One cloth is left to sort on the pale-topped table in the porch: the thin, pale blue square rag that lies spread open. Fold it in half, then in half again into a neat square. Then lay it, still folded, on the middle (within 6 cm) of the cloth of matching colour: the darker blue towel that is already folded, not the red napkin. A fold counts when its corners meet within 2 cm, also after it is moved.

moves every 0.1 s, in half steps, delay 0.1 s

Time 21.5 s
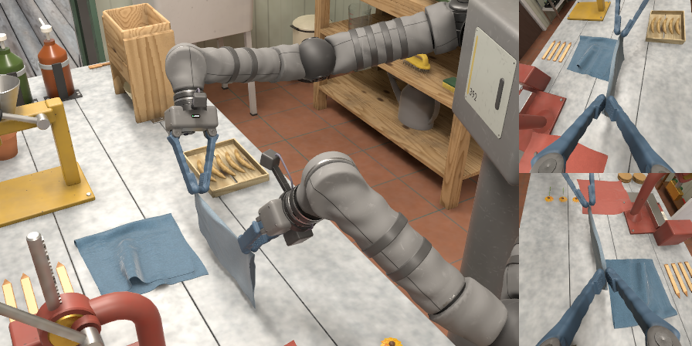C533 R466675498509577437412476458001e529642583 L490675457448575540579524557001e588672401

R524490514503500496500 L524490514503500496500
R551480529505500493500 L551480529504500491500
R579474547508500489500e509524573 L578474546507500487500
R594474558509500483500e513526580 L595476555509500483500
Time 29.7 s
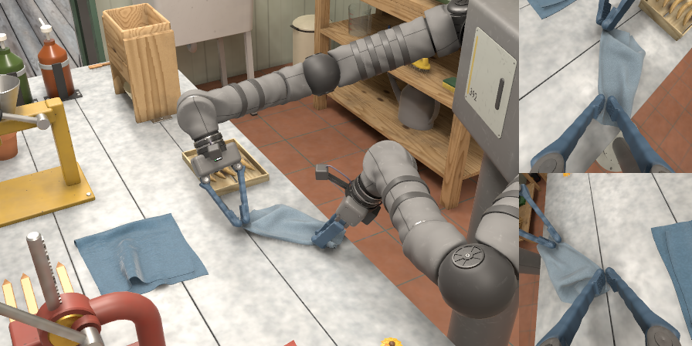C533 R486705509535581453411514457001e533653587 L526708498455585525543496590004e570645400

L502504499
hold
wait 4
R503484501 L502484499500504500500
R506470503 L502464499500508500500
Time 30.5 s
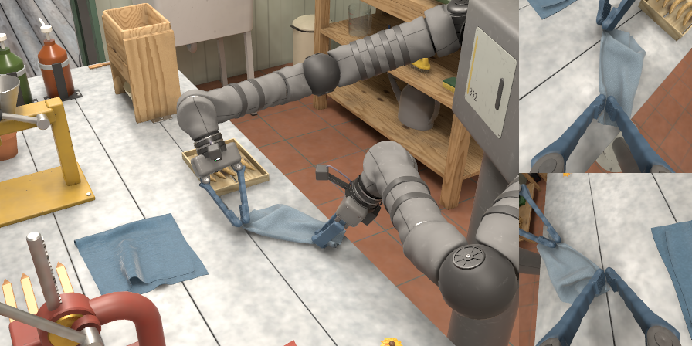C533 R486705509535581453411514457001e533653587 L526708498454585525543496590002e570645400

R512454509 L500442500502512499500
R519444514 L500432500503516498500e509454479
R532434521 L506424499504522500500e518448471
R544424526 L513416495506528499500
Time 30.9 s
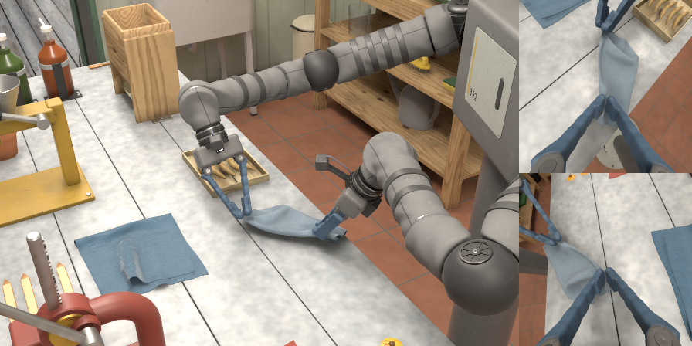C533 R488698511535581453411513457001e532652592 L526699498457585529549495587002e571638397

R558418534 L522414490506534499500
R565418539 L525414488508538498500
R572426542e516504569 L529422486508540498500
R574434543 L529430486511542499500
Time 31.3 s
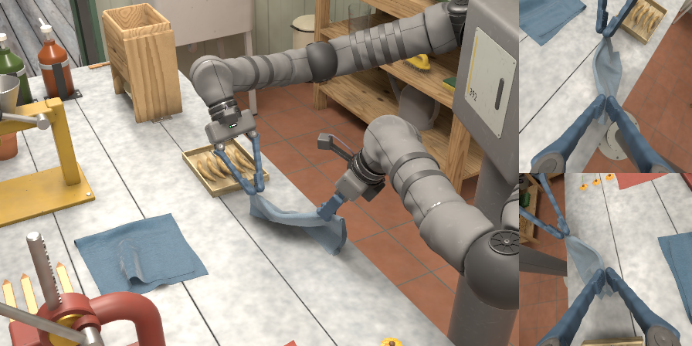C533 R497685516534581453410513458001e534651604 L530686497463584539564492576002e578631390

R574444543 L527438487511542499500
R573450544 L525446488511542499500
R572460542 L525454488509540500500
R565468539 L522464490509536500500
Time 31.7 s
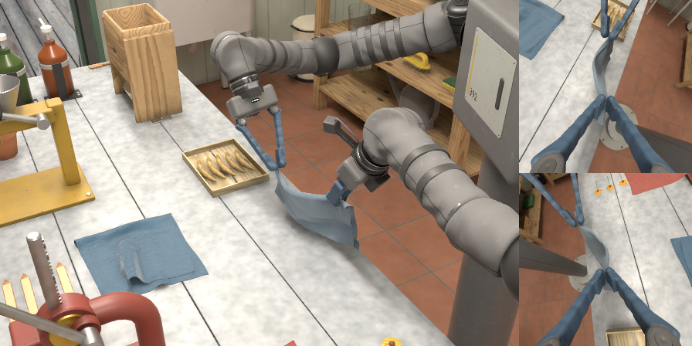C533 R509675523534581453410513458001e538653615 L534676494475582551580488559001e585627385

R547480527 L517476493506524499500
R525490516
hold
hold
